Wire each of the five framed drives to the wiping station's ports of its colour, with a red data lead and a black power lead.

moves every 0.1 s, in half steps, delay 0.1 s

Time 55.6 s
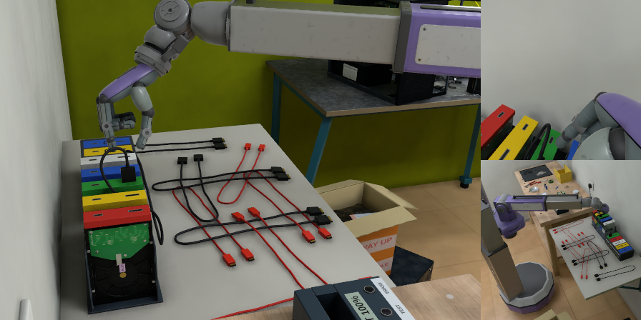C526 R455601461512593465405501470014t515525622i515570623m506536586r492532578l482532570e500555485

B500499500
B500492500
B500478500
B500462500
B499450500
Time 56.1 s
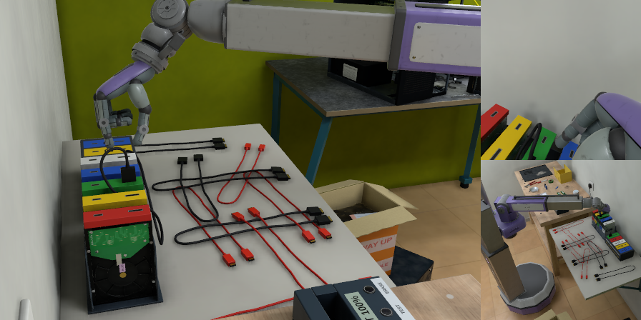C526 R454600463512593465405500470014t515525622i515570623m506536586r492532578l482532570e497555488

B499443500
B499442500
B500447500
B500457500
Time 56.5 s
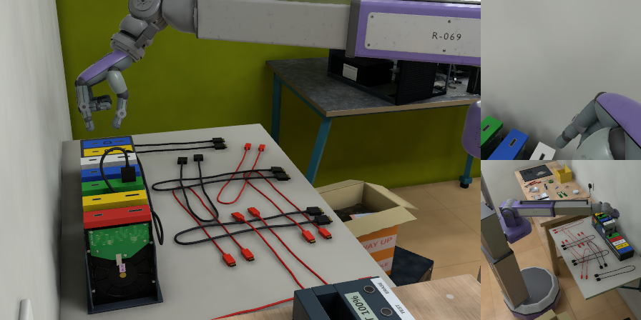C526 R441600483512593465405501470014t515525622i515570623m506536586r492532578l482532570e485555507

B499470500
B499486500
hold
hold
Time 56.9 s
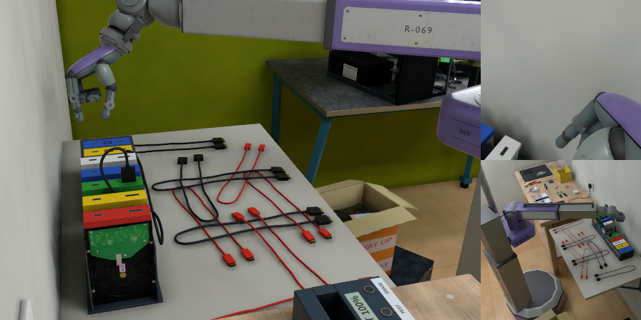C526 R433601494512593464405501470014t515525622i515570623m506536586r492532578l482532570e478555518

hold
hold
hold
hold
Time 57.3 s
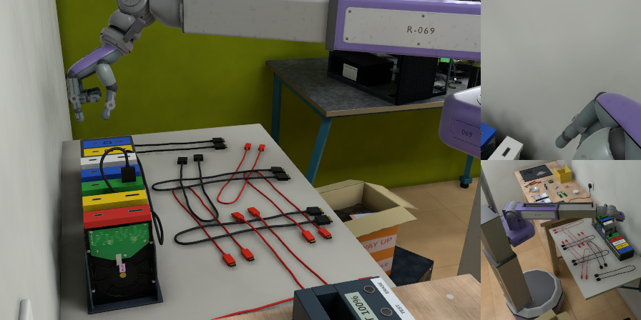C526 R433600494512593465405501470014t515525622i515570623m506536586r492532578l482532570e478555518

hold
R530506497507508497500t500502500i500498500
R558516497514516493500t501508498i501493499m500500499r500499499l501500500
R588522494523528487500t500501500i499500500m500501500r499500500
R599524493529538482500t500503500i500498500
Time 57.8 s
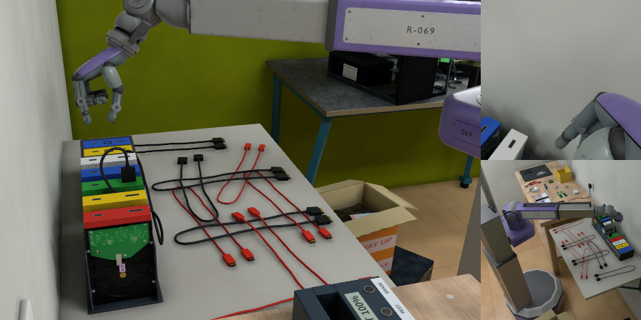C526 R438602494512594468403504475010t515527622i516568623m506536586r492532578l482532570e483555515

R607528492534544479500t500511497i501488498m500499498r500499497l501500498
R608530491539544479500t499500500i500499500m500500501r500500499l500500501
R611530492539544479500t499495501i499504500
R609530493538544478500r500500501
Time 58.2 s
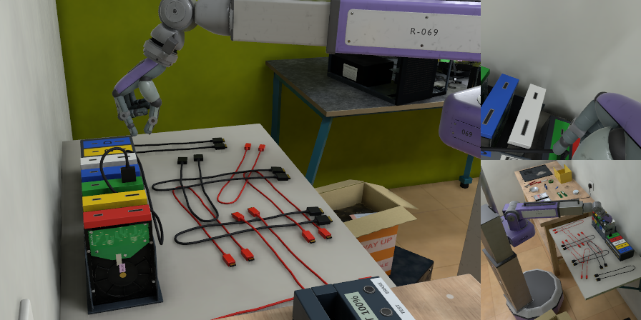C526 R459608493518597484402519504000t515534620i516560622m507536585r491531577l482532569e502555500

R609532493538544478500t500496501
R608534494536544479500
R608536494536542479500
R608538494536544479500
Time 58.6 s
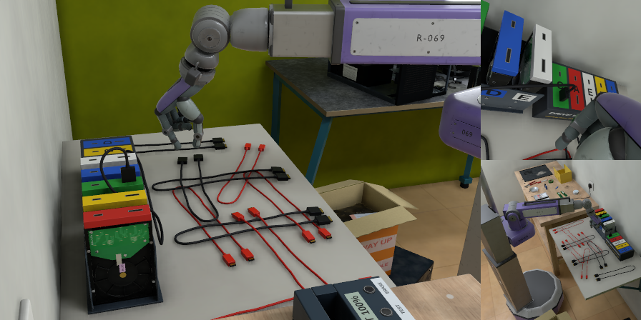C526 R480614492529596501411526538011t515527622i515568623m506537587r491531579l482532571e517558484

R608538494536544479500
R608538494536544479500
R606540495535542477500
R604544495534542478500
